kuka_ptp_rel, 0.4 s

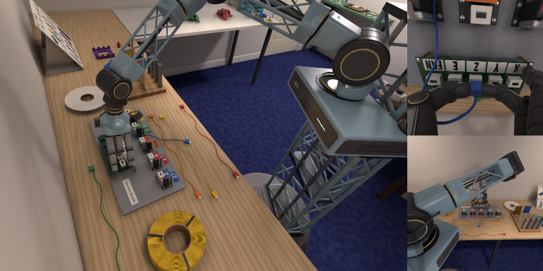R joints 33 75 50 88 -70 43 -74, 823 9 66, 13 10 -99, -46 89 3, 12, tips 0 -18 155, 30 96 176, 0 17 159, -30 108 171. Torso joints 666. Base. Camera 601 590 762, -14 -68 -72, -99 7 12

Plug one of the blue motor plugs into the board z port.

PTP_REL {A1 0.27, A2 -0.98, A3 0.28, A4 0.82, A5 0.43, A6 0.16, A7 0.12}
GRIP(0.0)
